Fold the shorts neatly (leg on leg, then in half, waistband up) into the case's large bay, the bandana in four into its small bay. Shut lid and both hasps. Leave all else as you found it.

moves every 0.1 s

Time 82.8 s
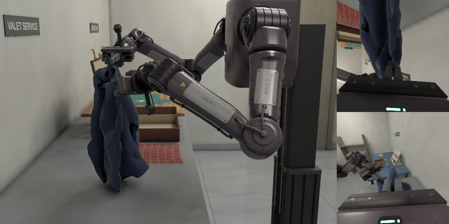C512 R449527574482517403402500518007e525545664 L458550553440536571421488439003e556565473

R506517504 L500489489487501508500
R506516505500501500500 L500490490487501509500
R505515505 L501490490487502509500
R504515505 L501489490487502508500
R504514505501501500500 L500489490488501508500
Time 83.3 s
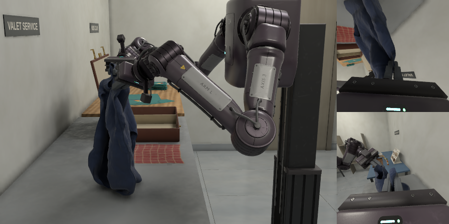C512 R451537577481517403402500519007e531548666 L457544547435543563424461448003e550560466

R504513505 L500490491488501508500
R504512505 L500489492488501508500
R504511506500501500540 L500489493488501508500
R504509506500501500540 L500490494489501507500
R504507506500501500540 L500490495490501507500e489494499
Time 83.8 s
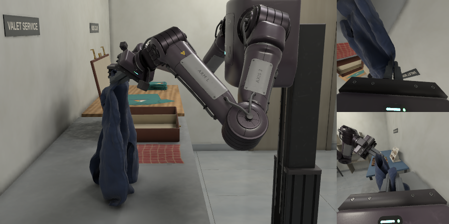C512 R453543580479518404402500521019e536549668 L457539543430546554430441460003e544554462

R503506507500501500540 L500490496491501507500
R502506507500501500540 L500490498491501506500
R502507508500502500540 L500490498491501504500
R503508509500502500500 L500490499492502503500e480483493
R505510510500502500500 L500491500492502503500e480477489
